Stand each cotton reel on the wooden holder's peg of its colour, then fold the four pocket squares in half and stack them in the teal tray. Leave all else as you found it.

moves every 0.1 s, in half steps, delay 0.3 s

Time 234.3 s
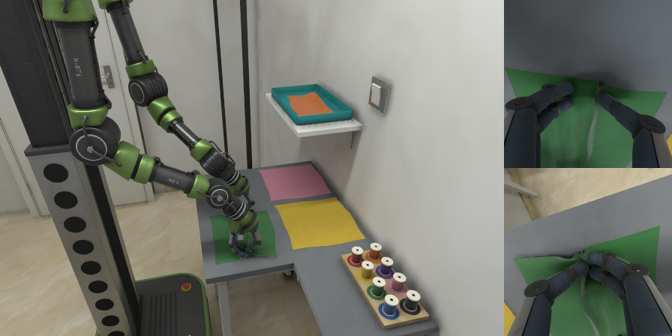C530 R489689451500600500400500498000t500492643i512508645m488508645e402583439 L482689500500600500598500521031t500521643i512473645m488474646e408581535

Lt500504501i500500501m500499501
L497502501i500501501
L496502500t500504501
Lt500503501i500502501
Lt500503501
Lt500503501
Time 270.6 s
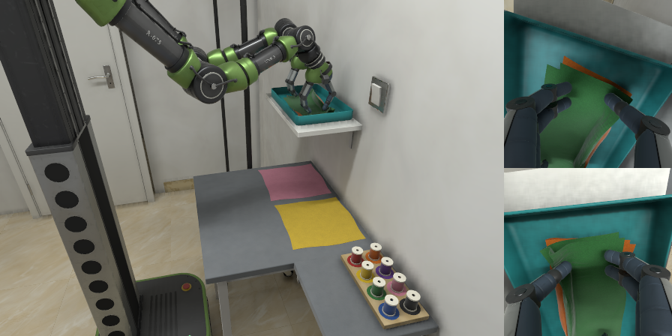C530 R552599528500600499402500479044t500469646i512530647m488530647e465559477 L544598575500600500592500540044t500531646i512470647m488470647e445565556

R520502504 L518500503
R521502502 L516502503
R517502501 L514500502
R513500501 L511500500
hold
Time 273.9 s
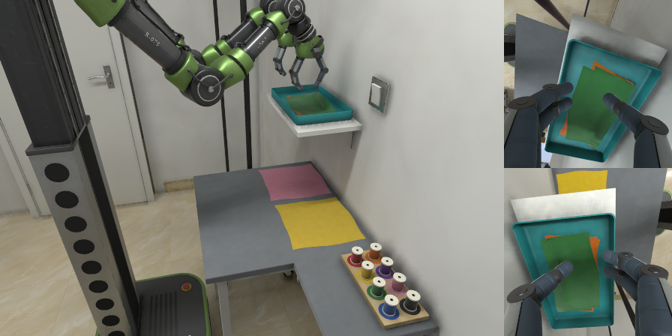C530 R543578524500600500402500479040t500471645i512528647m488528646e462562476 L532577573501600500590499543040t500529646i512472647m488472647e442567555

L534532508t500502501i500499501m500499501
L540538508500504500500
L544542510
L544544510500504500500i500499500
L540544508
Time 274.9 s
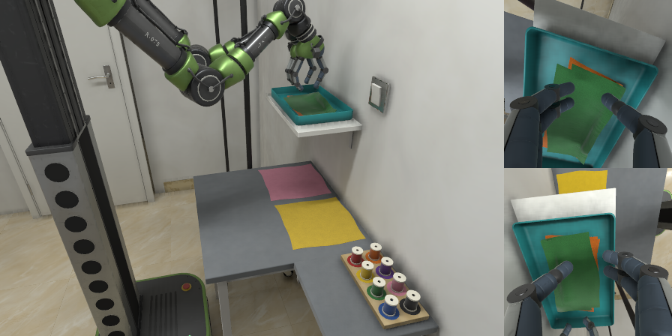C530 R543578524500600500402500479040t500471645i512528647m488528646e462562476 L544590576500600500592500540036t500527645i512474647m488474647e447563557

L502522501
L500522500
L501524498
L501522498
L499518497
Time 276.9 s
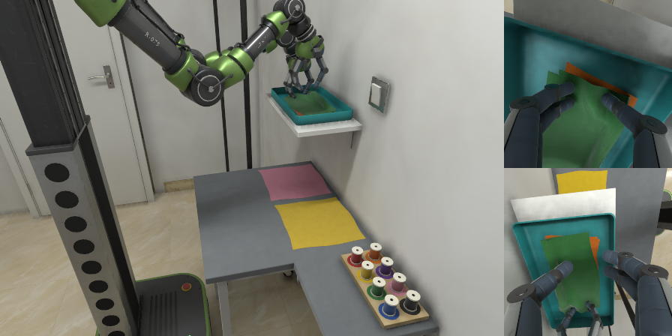C530 R543578524500600500402500479040t500471645i512528647m488528646e462562476 L542601575501600500592500540036t500527645i512474647m488474647e442567556

L496492498t500501500
L496486498
L496476498
L496468498
L494462498
L494458498
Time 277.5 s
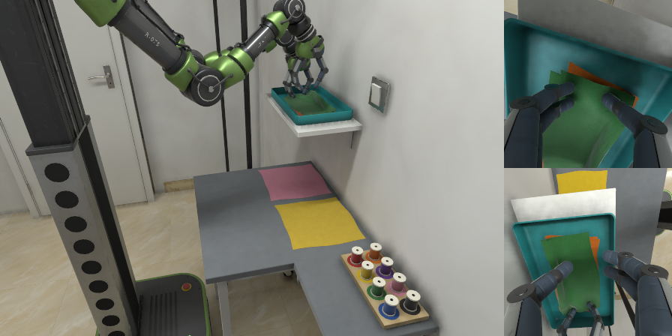C530 R543578524500600500402500479040t500471645i512528647m488528646e463561476 L542600575500600500592500540036t500527645i512474647m488474647e442567556

L489456495
L484452496500498500500
L474448494
L468442493500496500500
L463440491
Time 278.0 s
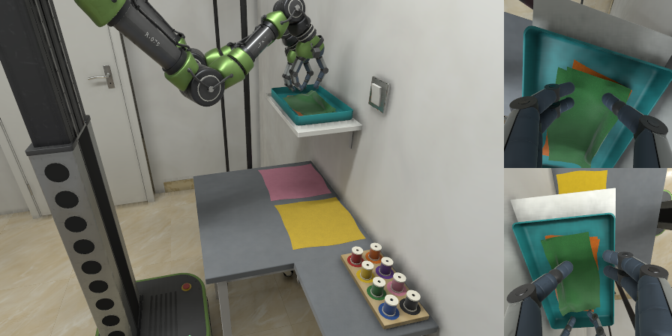C530 R543578524500600500402500479040t500471645i512528647m488528646e462562476 L541592575501600500592499540037t500528645i512474647m488474647e443566556

L461440490500496500500
L465448490
L471458492499496502500
L481474494
hold
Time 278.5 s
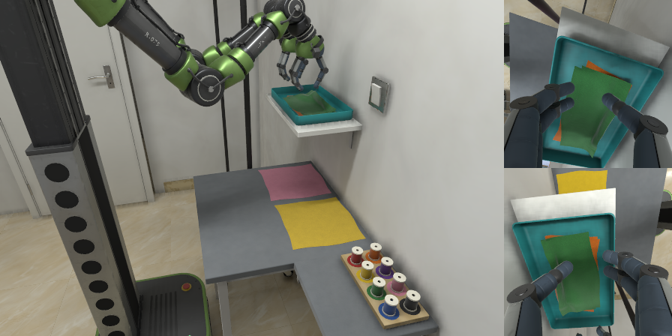C530 R543578524500600500402500479040t500471645i512528647m488528646e462562476 L535582574501600500591499542037t500528645i512474647m488474647e442567556

hold
hold
hold
R497502503t500502500i500498500m500499500
R498508510t500506498i500496499m500496499
R500516522t500502500i500499500m500499500
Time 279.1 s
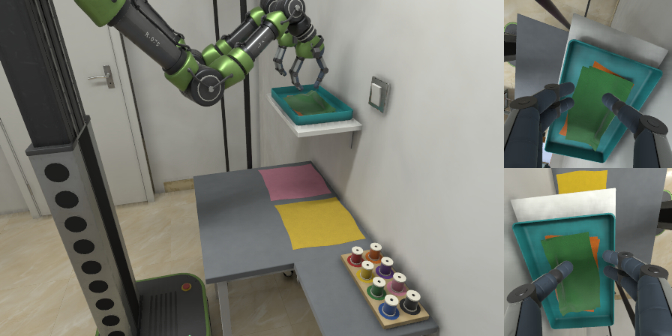C530 R543578524500600500402500479040t500471645i512528647m488528646e463561476 L532578573500600500590500543037t500528645i512474647m488474647e443567555

R503524534t500499500
R504532547
R505538554
R504542558i500501500
R503544560
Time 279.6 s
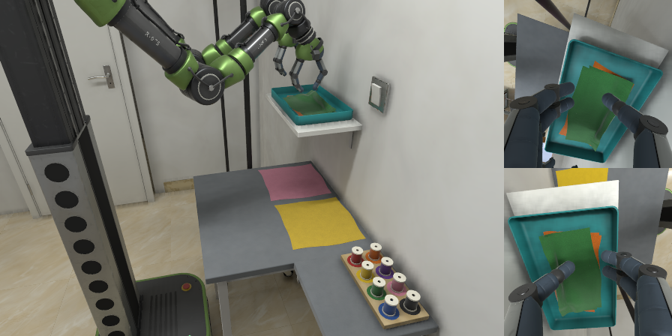C530 R543580527500600500402500479036t500473645i512526646m488527646e462561477 L532577573500600500590500543037t500528645i512474647m488474647e443567555

R504542554
R506542544
R505540530
R505536519
R504534510
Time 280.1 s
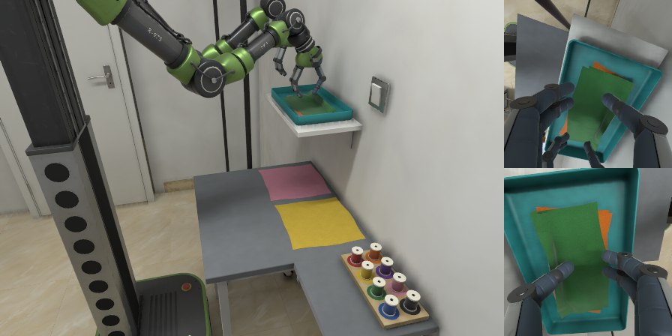C530 R545589539500600499402500479038t500472645i512527646m488527646e463558482 L532578573500600500590500543037t500528645i512474647m488474647e443567555

R504532506t500496500i500504500m500504500
R508528506
R513520505
R520512504
R523506503
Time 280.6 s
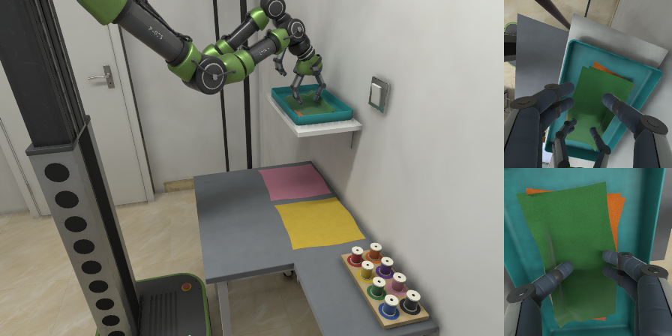C530 R546596543500600499402500479041t500470645i512528646m488528646e464556484 L532578573500600500590500543037t500528645i512474647m488474647e443567555

R524502504
R523502503t500496500i500504500m500505500
R523502503
R521500502m500504500
R519502501i500502500
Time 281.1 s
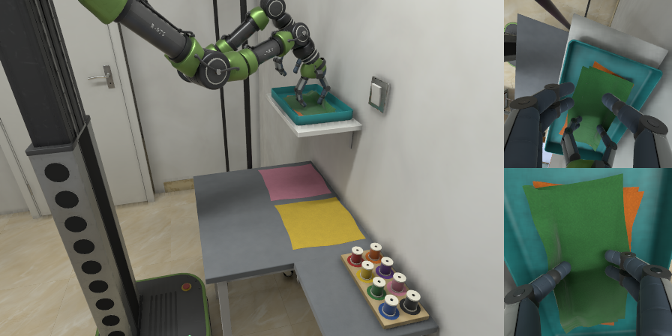C530 R550599544500600499402500479046t500468645i512531646m488531646e466553485 L532578573500600500590500543037t500528645i512474647m488474647e443567555

R519500501
R519502501
R519502501t500498500
R514502502t500498501
R511502500t500499500
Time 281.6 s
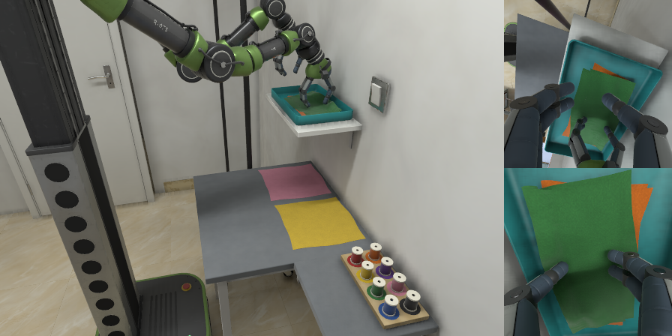C530 R555599545500600499402500479053t500465645i512535646m488535646e470549487 L532578573500600500590500543037t500528645i512474647m488474647e443567555

hold
Rt500501500
R499498497
hold
hold
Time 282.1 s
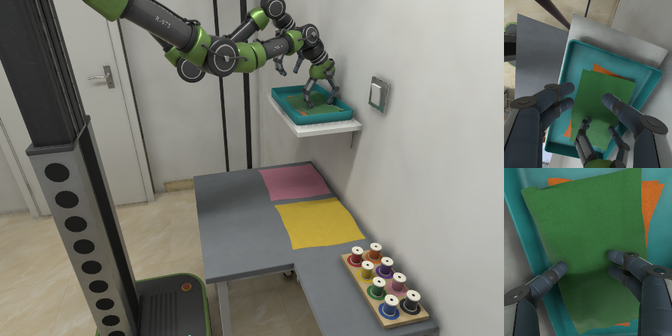C530 R558600546500600499402500479054t500464645i512535646m488535646e472545488 L532578573500600500590500543037t500528645i512474647m488474647e443567555

hold
R497490497
R497480497
R494468498
R493460495t500504500i500496500m500496500
R490454492t500505500i500495500
R487450486t500505500m500495500
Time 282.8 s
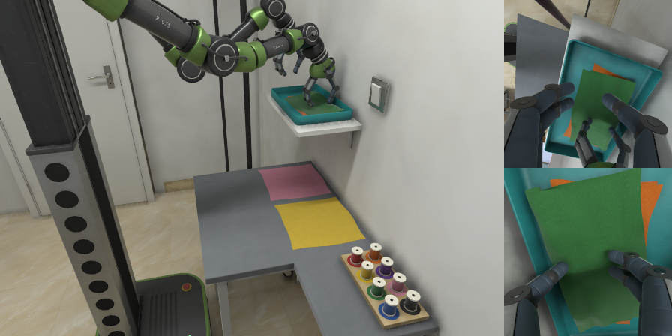C530 R558599546500600500402500479054t500464645i512535646m488535646e472545488 L532578573500600500590500543037t500528645i512474647m488474647e443567555

R479450474t500505500i500495500m500495500
R468450458t500504500i500496500m500495500
R458454445t500502500i500499500m500499500
R454456439t500505499i500496500m500497500
R451458436t500502500i500499500m500499500
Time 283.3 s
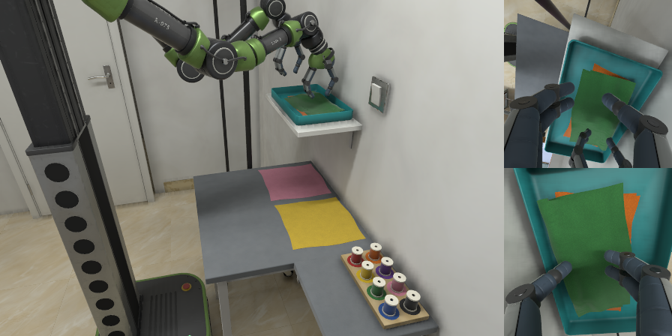C530 R556590544500600500402500479042t500470646i512529646m488529646e471547487 L532578573500600500590500543037t500528645i512474647m488474647e443567555

R453460437t500505499i500496500m500496500
R456464440t500499500i500500501m500499500
R460468446i500501500
R468474458i500501500
R477482471
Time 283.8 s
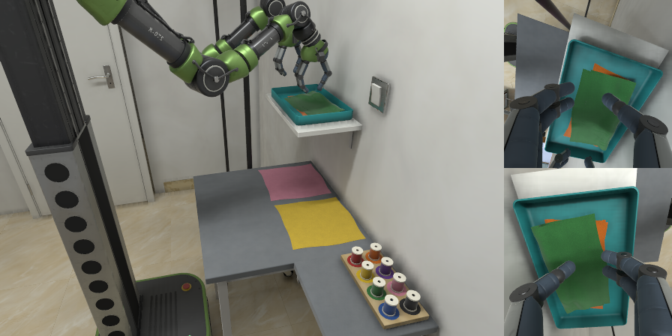C530 R548582532501600500402501479034t500475645i512526646m488526646e466557481 L532577573500600500590500543037t500528645i512474647m488474647e443567555

R485490483
Rm500501500
R495496496
hold
hold
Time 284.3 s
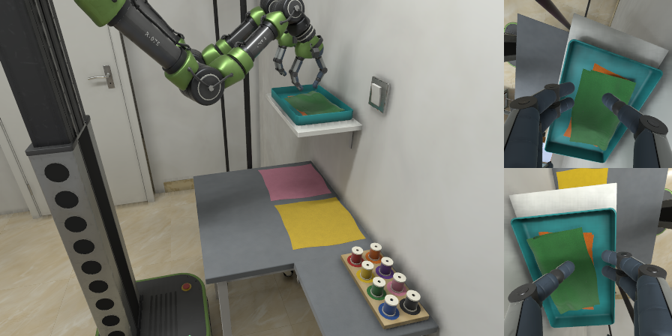C530 R543578525500600500402500479036t500473645i512526647m488526646e462561477 L532578573500600500590500543037t500528645i512474647m488474647e443567556

R491498496t500498500i500502500m500502500 L489498495t500501500i500498500m500498500
R480498491 L480498491
R459500483 L461498486
R441500475500502500500 L441500480t500501500
R420502468 L420500473
R407502463500504500500 L405502467
R400502460 L398502464
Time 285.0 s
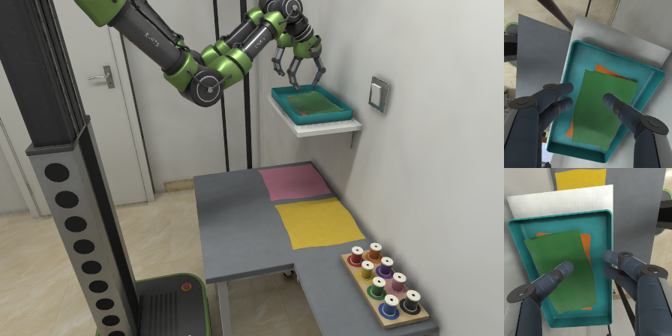C530 R541578525500600500402500479039t500472645i512528647m488528646e461562476 L531578572500600500590500543039t500528645i512472647m488473647e441568555

R399504457500504500500 L397504461
R404510449 L402510454
R413520439499504502500 L412520446500502500500
R432534424499506502500 L432534430502506501500
R454546413499510502500 L453546415502508501500
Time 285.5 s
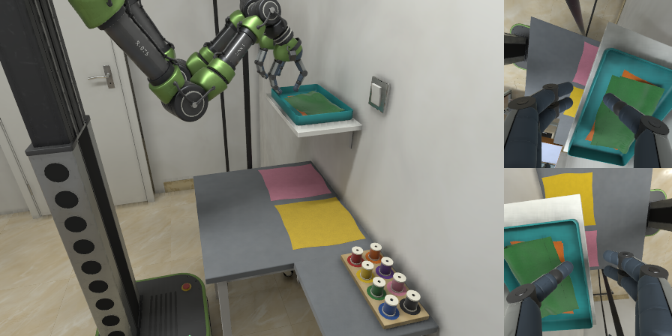C530 R524578518501600500402501481040t500471645i512528647m488528646e450571470 L513578566501600500590500543040t500529645i512472647m488472647e428575552

R478556404499512502500 L478556404499510502500
R496564401500512500500 L494562400499512502500
R506566398500512500500 L506566398500512500500
R510568400500512500500 L511568401500512500500
R510568400500512500500 L511568401500512500500
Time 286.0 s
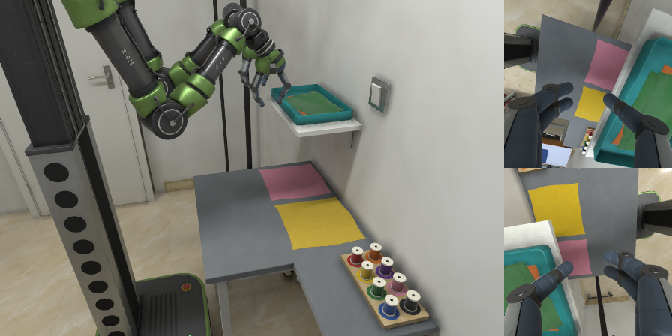C530 R512584506500600500401500485040t500471645i512528647m488528646e437579459 L501584555501600501591499540040t500529645i512472647m488472647e415580547

R510568400500512500500 L511568402498512499500
R510568400500512500500 L509568402498512499500
R510566400500512500500 L510568400498512499500
R511566401498512499500 L511566401498512499500
R511566402498512499500 L511566402500512500500
